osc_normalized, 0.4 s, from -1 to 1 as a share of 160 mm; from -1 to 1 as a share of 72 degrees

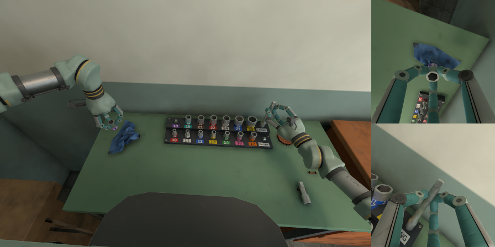R 613 -328 139, 93 37 0, 38 -93 2, 6, tips 0 -19 145, 4 5 142, -5 5 141. L 512 330 126, 0 0 -100, 68 73 0, 19, tips 0 17 145, 15 -9 146, -16 -9 145. Base. Camera 100 5 645, 63 4 -77, 6 -100 0

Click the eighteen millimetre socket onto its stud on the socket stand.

[-0.001, -0.005, 0.019, 0.000, 0.000, 0.000, 0.44, 0.000, 0.000, 0.000, 0.000, 0.000, 0.000, 0.000, 0.000, 0.000, -0.001, -0.003, 0.002, 0.000, 0.000, 0.000, 0.94, 0.000, -0.006, 0.000, 0.000, 0.000, 0.000, 0.000, 0.000, 0.000, 0.000, 0.000, 0.000]
